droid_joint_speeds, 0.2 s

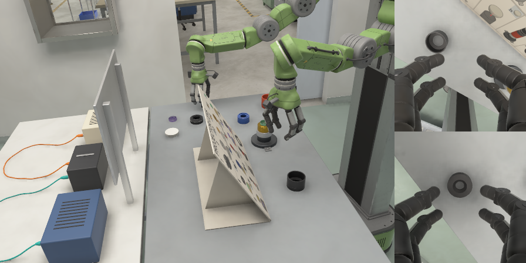R joints 6 45 3 42 145 109 85, 650 -257 890, -1 -1 -100, 59 81 -1, 53, tips 18 -34 147, 18 34 147, -18 35 147, -18 -35 146. L joints 17 3 73 35 123 144 -138, 539 338 1033, -1 0 -100, 43 -90 0, 42, tips 18 29 147, 18 -29 147, -18 -29 146, -18 29 147. Torso joints 802. Base. Camera 983 1182 1625, -17 -83 -53, -96 25 -8

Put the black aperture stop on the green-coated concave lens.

[0.00, 0.14, -0.19, -0.21, 0.18, -0.37, 0.17, 0.59, 0.000, 0.000, 0.000, 0.000, 0.000, 0.000, 0.000, 0.000, 0.000, 0.000, 0.000, 0.000, 0.00, -0.01, 0.01, 0.00, 0.00, 0.00, 0.00, 0.67, 0.000, 0.000, 0.000, 0.000, 0.000, 0.000, 0.000, 0.000, 0.000, 0.000, 0.000, 0.000, 0.000, 0.000, 0.000, 0.00]
